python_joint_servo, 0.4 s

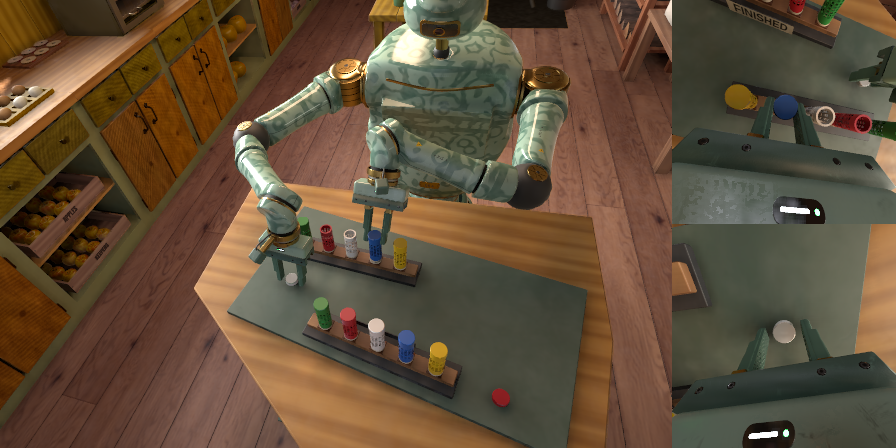R joints 96 42 -78 87 111 -109 -98, 619 -254 30, 17 -1 -98, -7 -100 0, 46. L joints 98 0 -74 97 103 -133 -48, 527 -72 114, 52 -3 -86, -6 -100 0, 28. Torso joints 211. Base. Camera 1092 89 808, -62 -27 -74, -29 95 -11
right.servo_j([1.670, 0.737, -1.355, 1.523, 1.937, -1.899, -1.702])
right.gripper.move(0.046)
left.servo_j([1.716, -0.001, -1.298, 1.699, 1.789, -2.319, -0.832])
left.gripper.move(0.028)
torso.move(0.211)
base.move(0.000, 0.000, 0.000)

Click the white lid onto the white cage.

left.servo_j([1.709, -0.003, -1.302, 1.697, 1.779, -2.315, -0.836])
left.gripper.move(0.018)
